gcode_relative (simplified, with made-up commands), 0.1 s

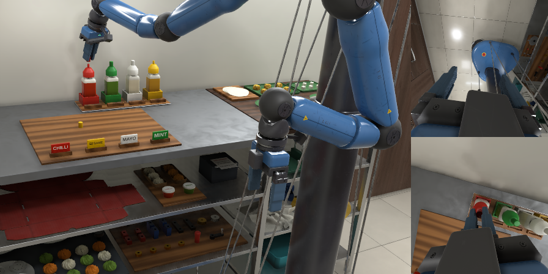R 444 -810 200, 18 -29 -94, -85 -52 0, 14. L 222 216 114, 0 0 -100, 0 -100 0, 94. Base. Camera 779 1113 673, -37 -85 -38, -92 38 7

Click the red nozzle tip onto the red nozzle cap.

T1 G91 G1 X-0.3 Y0.4 Z-3.1 A0.0 B0.0 C0.0 S0.0
